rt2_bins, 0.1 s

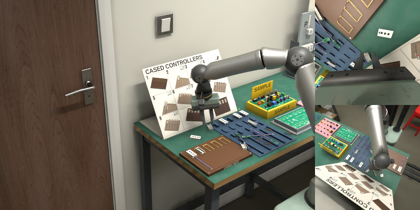R 531 155 47, -5 -17 -98, 64 75 -16, 23. Camera -548 1130 857, 74 -50 -45, -56 -83 -2

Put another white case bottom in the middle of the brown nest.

0 132 124 127 127 129 147 201
